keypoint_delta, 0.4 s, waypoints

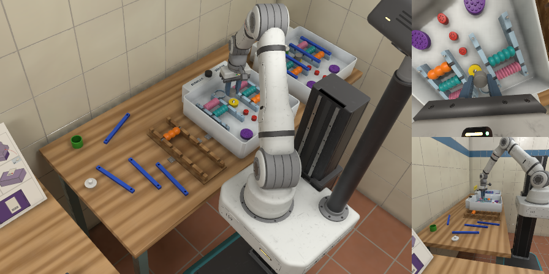R 182 1138 1257, -1 100 -1, -94 -1 -35, 30. Base. Camera 1255, 5 75 66, 100 -7 0

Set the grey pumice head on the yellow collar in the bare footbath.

R515529508474500491530501512 B500500500
